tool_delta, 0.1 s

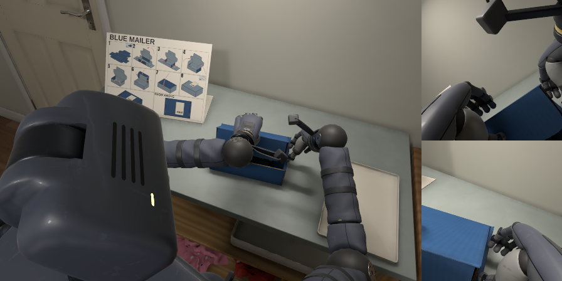R 267 711 690, -36 92 11, 39 4 92, 44, tips 15 18 124, 21 77 125, 4 76 125, -13 77 122, -28 78 109. L 141 642 693, 16 85 50, -24 53 -82, 43, tips 15 -16 125, 21 -74 125, 4 -75 125, -12 -75 121, -27 -77 109. Base. Camera 1601, 1 69 72, 100 -1 0

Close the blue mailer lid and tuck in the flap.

R499500508501500500499t499499501i500498500m500499500r500501500l500500500 L500515515517500500496t502496500i500500500m499500500r500500500l500500500 B500500500
